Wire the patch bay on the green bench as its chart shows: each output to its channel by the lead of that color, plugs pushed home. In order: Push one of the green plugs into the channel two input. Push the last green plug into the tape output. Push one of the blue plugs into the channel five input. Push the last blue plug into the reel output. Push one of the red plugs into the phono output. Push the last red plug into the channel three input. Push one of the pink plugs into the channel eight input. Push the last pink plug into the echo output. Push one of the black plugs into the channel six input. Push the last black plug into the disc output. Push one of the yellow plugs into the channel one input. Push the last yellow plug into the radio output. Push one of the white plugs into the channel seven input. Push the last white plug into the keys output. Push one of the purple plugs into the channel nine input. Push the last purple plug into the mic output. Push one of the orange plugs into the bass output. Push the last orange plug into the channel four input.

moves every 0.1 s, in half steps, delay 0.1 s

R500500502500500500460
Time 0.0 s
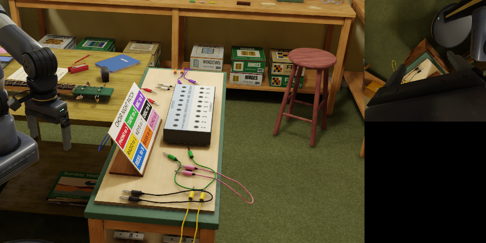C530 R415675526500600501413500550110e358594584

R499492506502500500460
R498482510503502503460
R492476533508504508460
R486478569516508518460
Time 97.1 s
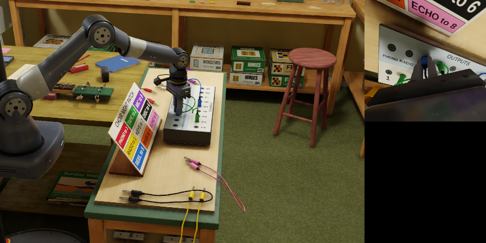C530 R501728670500600500447500585013e433633635

R498504498
R498496498
R498494498
hold
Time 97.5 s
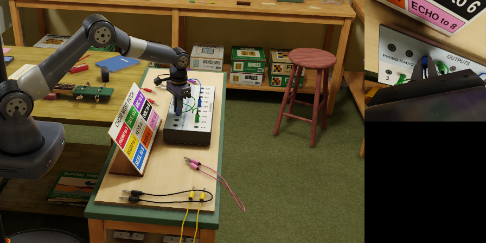C530 R501728670500600500447500585013e432633635

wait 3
R498490498
hold
hold
R498492498500500500511
R498494498
R497500497
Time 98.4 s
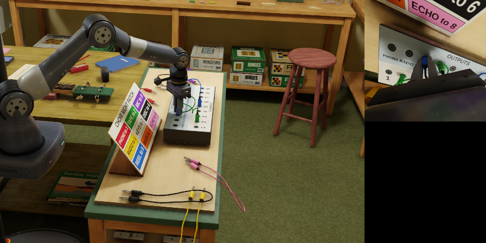C530 R501727670500600500447500585023e432632635

hold
hold
hold
hold
hold
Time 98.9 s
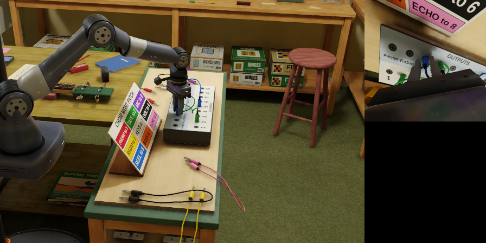C530 R501727669500600500447500585024e432633635

hold
hold
R498502500
hold
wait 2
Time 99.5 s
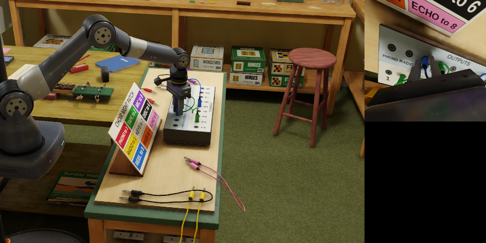C530 R501728670500600500447500585024e433633635

R497486497
R497468497
R498440500
R498418500
R498396498
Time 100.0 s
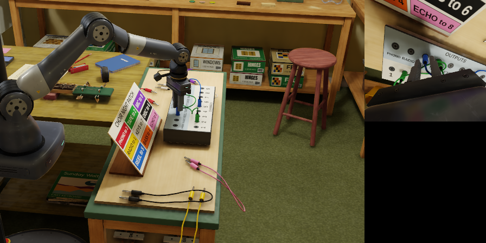C530 R501719670500600500447500585024e430628634

R498384502498498500500
R489398514494484501500
R477430530487468501500
R468470546481456502500
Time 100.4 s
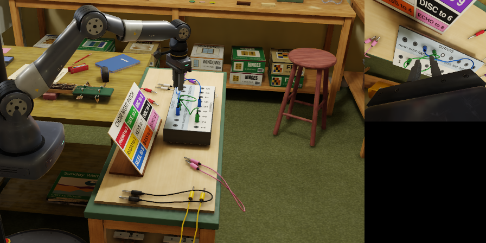C530 R500697672500600497440502580024e425624635

R462502555479450502500
R458518561479446502500
R456520564479446502500
R450522571477446501500
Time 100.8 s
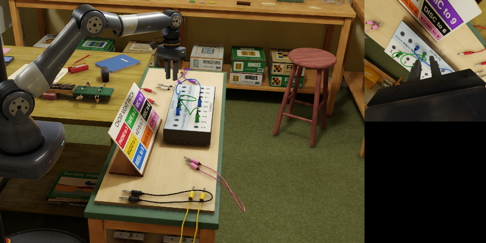C530 R492697684503598482414512550024e422628646

R449522577477444501500
R446524581479444504500
R446526579479448504500
R446530581479446502500
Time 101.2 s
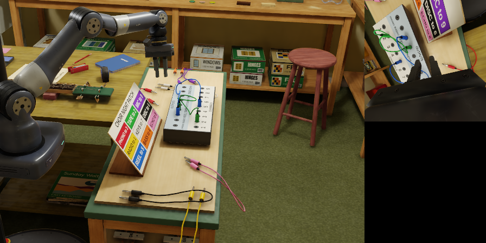C530 R480703701511594468402515509024e416635660

R449536577479446502500
R452544572479446502500
R454554570479446502500
R460564563479448502500
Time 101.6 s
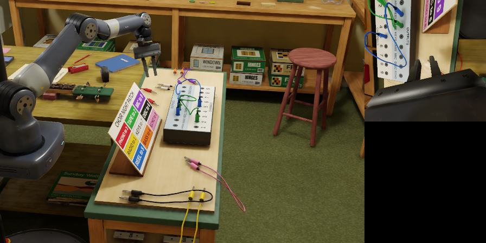C530 R470712718525589461407511466024e409646673

R466570554479448502500
R475572542483454503500
R483570531485462501500
R497558516490474500500
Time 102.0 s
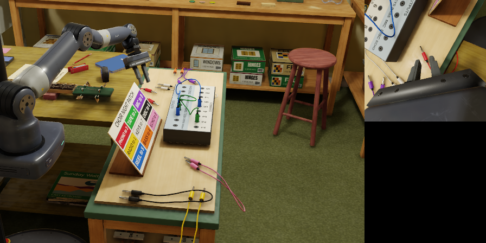C530 R463726729537584460423503437024e404655679

R503544503496486501500
R507524497500494500500
R503510495
R501502496
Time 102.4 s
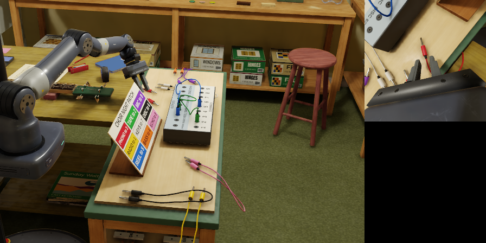C530 R464736731542582461432500427024e404661681

R500498498500500500500
hold
R498498498
hold
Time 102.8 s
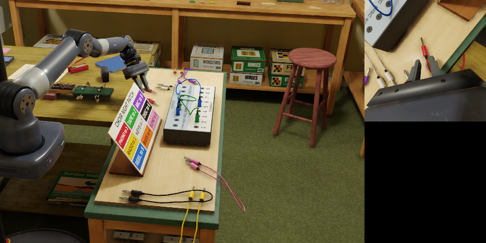C530 R464736731542582461432500427024e404661681

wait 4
R500498498
hold
hold
hold
R506500491
R512504484
R521510476
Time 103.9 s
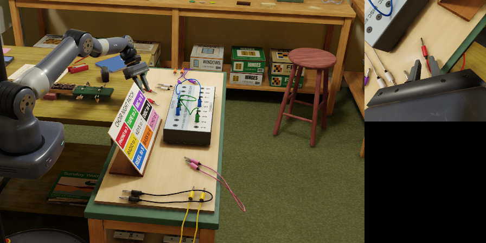C530 R465737730542582461432500427024e405660681

R524518472500502500500
R521524476
R514526484
R506522491
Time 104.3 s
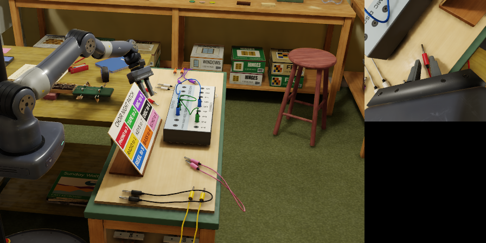C530 R470741725542582460431500427024e408661679

R503516495
R501510496
hold
R498500498
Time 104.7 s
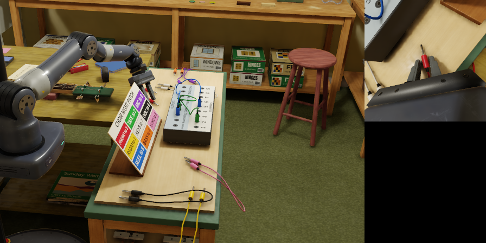C530 R470744724542582460431500427024e408663679

R498498498502500500476
hold
hold
hold
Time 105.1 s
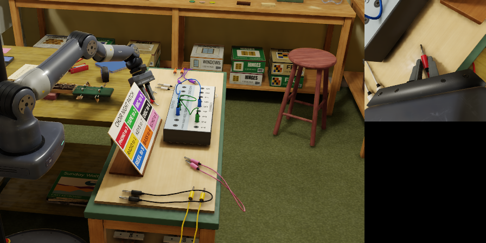C530 R470744724541582461431500428014e408662679

hold
hold
R498486498
R498470498
R501442494
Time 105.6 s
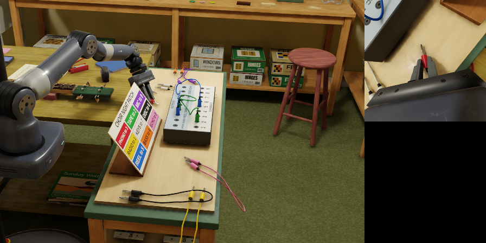C530 R470742724542582461431500427013e408660679

R505418487
R509398475503502503500
R512388464505502505500
R517386450507502506500
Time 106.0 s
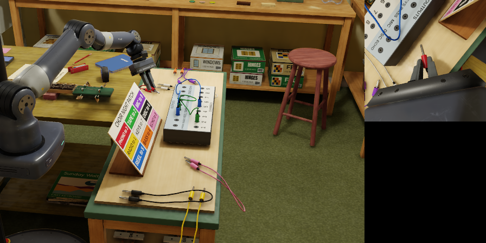C530 R472721720540584463431501428013e408645673

R523394439509502506500
R527404430512504509500
R529412422512504509500
R534418415514504509500
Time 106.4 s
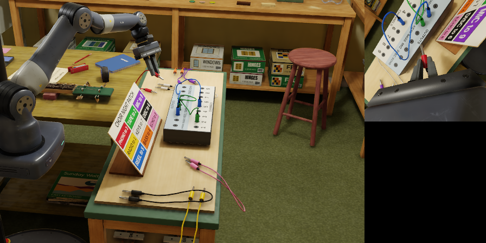C530 R478702708535588468429502429013e408630662

R535428411516504512500
R537436406517504514500
R537440402517504514500
R540446400519506514500
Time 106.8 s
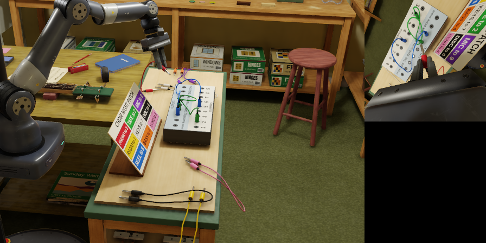C530 R486687688526594479427505432013e409617646

R540452400521506515500
R538458400523506517500
R539460396527508518500
R538466398532508521500
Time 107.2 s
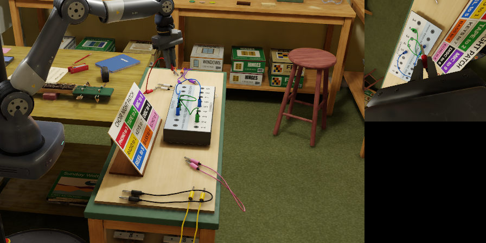C530 R496676664511599498423507437013e414611627

R535474401537508526500
R528490418542510532500
R520506435546512532500
R509524459546512532500
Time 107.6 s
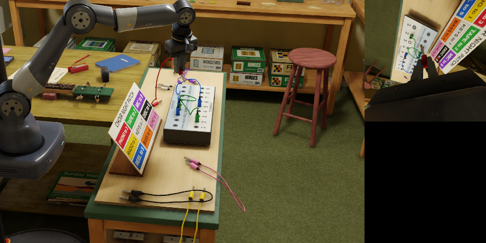C530 R502673647493597524417508444013e422614616

R498538481546512532500
R488558499548512533500
R482574508546510532500
R481590514539508529500
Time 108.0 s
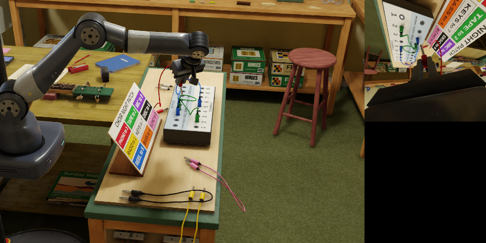C530 R501686644472575560411504455013e435625605

R485600515532508523500
R487600512521506515500
R491588504511504506500
R493564503505502503500
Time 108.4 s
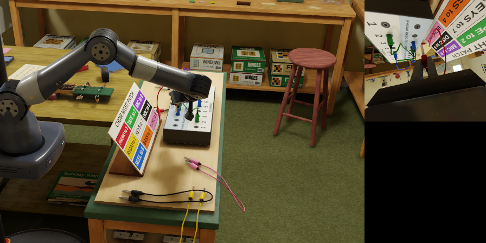C530 R499707647467559573409500459013e442636603

R496544501
R498526500
R498512498
hold
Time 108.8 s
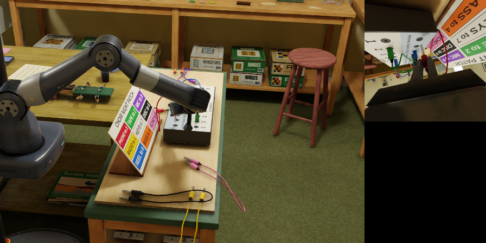C530 R499714647467558574409500459013e444639602

hold
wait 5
R496498501
hold
hold
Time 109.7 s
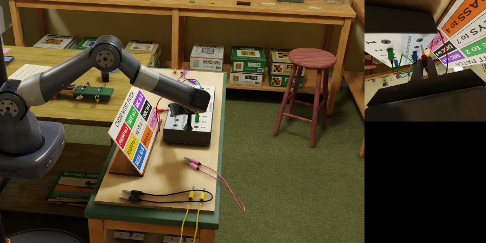C530 R499714647467558574409499459013e444639603

hold
R498502500
R498506500
R498508500
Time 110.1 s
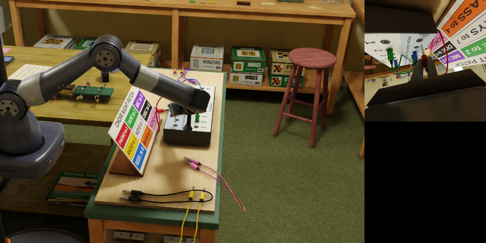C530 R499715648467558574409499459013e444640603

R500508500
R498506500
R498504500
R498506498
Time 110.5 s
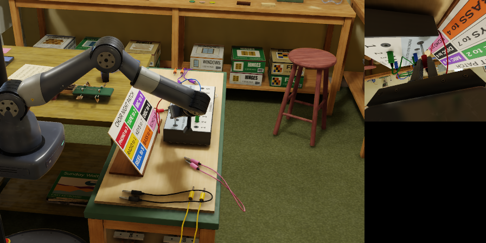C530 R499717648467558574409499459013e445640603

R498508498
R498508500
R498508500
hold
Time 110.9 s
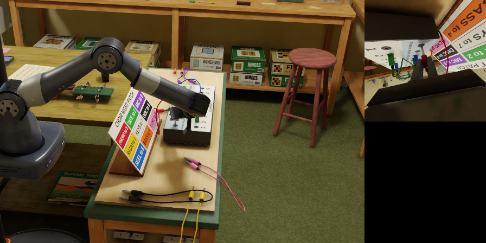C530 R499719648467558574409500459013e445642603

hold
hold
R496506499
R497514497
R497520497
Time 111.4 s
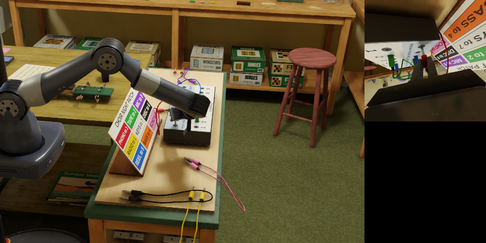C530 R499720648467558574409500459013e445642603

R497522497
R497530497
R496540499
R496548499
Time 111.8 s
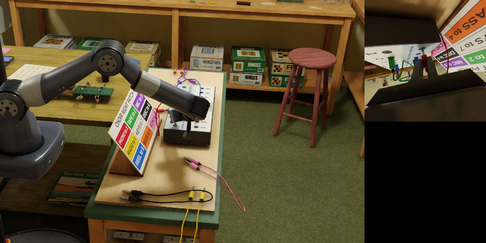C530 R499721648467557575409501459014e447644602

R496554499
R497560497
R504502501500500500500
hold
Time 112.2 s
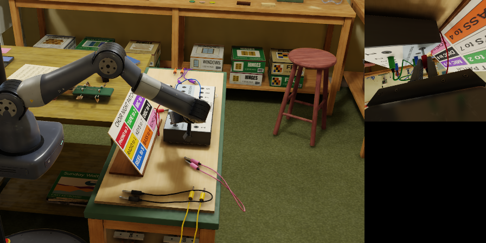C530 R499721648466554577409502459014e447646602

hold
hold
hold
R502500498
R500500498
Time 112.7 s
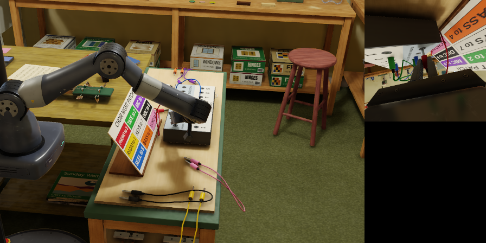C530 R499721648465554577409500459013e447645602

R498498498
hold
R498498500
R498498500498500500510
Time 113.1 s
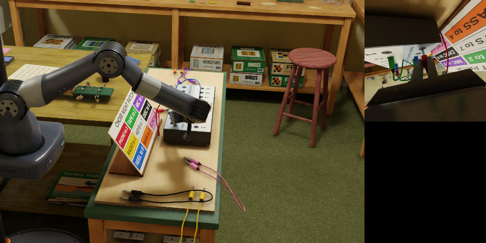C530 R499721648466555577409501459013e447645602

R496498499500500500506
hold
hold
R498492500
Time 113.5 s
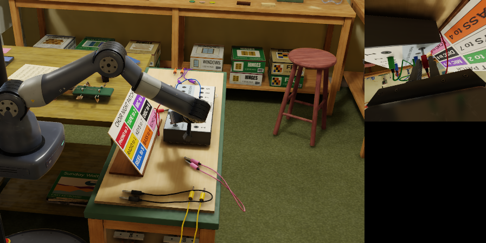C530 R499721648466555577409501459019e447644602

R495478503
R495468505
R495466505
R495474503
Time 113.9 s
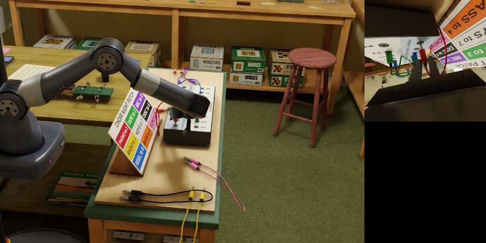C530 R498715649466555577409501459019e445641603

R496488501
hold
R498498500
R498498500500500500480
hold
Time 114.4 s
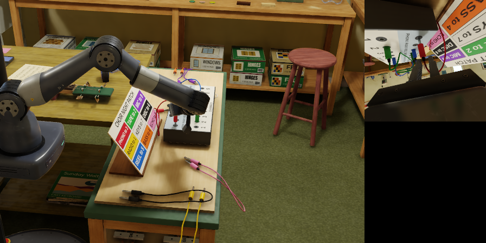C530 R498714649466555577409501459019e444640603

hold
hold
hold
hold
